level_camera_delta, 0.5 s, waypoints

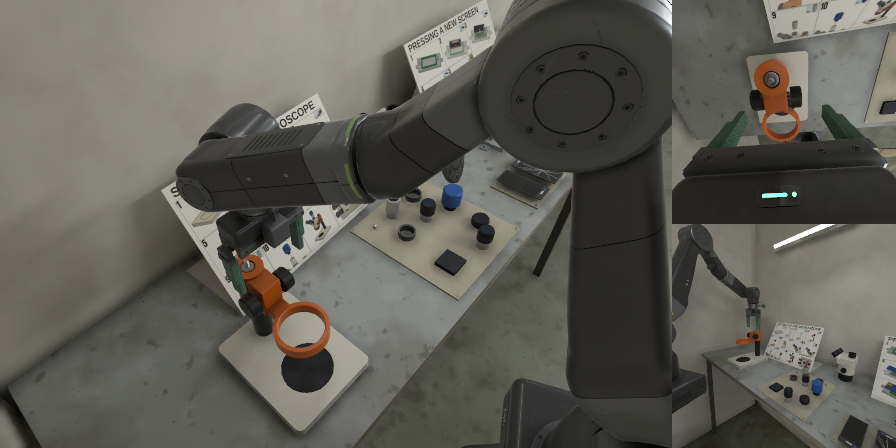R -120 536 441, 0 100 0, 68 0 73, 108. Base. Camera 1564, -2 72 70, 100 3 0

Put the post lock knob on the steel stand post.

R597522567500504500465 B500500500
